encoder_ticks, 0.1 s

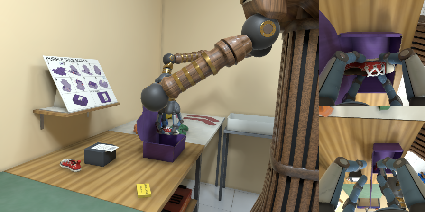R joints 59 88 -99 112 100 -66 -88, 624 -195 270, -2 37 -93, -73 63 27, 46, tips 0 -33 179, 33 0 179, 0 32 179, -32 0 179. L joints 24 56 -92 109 57 -99 130, 522 -52 120, 0 -1 -100, -68 -73 1, 52, tips 0 39 176, 34 -2 177, 1 -33 176, -39 -3 176. Torso joints 397. Base. Camera 80 1184 471, 37 -91 -16, -92 -38 3
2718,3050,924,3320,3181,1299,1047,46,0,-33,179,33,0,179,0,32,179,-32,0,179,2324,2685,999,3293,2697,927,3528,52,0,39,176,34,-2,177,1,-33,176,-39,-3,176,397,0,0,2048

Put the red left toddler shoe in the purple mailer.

2718,3050,924,3320,3181,1299,1047,45,0,-33,179,33,0,179,0,33,179,-33,0,179,2328,2674,988,3287,2683,935,3523,37,1,34,174,24,-3,173,2,-25,173,-31,-2,173,397,0,0,2048
